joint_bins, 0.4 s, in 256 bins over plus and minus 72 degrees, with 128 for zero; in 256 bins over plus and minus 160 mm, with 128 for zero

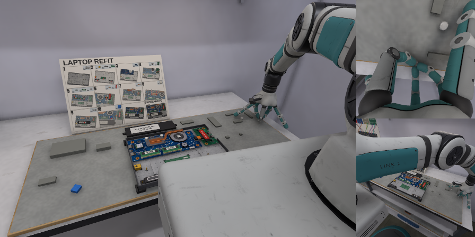R joints 33 82 41 0 57 7, 662 -390 17, 0 0 -100, 77 -64 0, 7, tips 0 -12 133, 111 -36 131, 7 8 134, -7 9 134, -113 -36 129. Torso joints 778. Base. Camera -2 248 501, 81 -27 -52, -29 -96 5

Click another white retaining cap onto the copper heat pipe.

128 128 128 128 128 128 0 128 129 128 125 129 131 128 128 127 128 127 128 134 130 133 128 128 128 128
